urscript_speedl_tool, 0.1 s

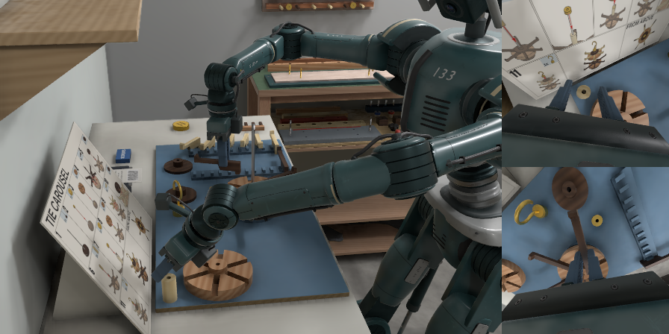R -61 630 1314, 2 100 0, 22 0 98, 11. L -151 669 927, -52 80 30, 51 1 86, 48. Base. Camera 756, 0 44 90, 100 -1 0

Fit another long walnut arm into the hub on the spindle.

speedl(in_tool([-0.035, -0.029, 0.047, 0.01, -0.04, 0.43]), a=5) # right
rq_move(255) # right
speedl(in_tool([0.000, 0.000, 0.000, 0.00, 0.00, 0.00]), a=5) # left
rq_move(143) # left
set_base([0.000, 0.000, 0.00])
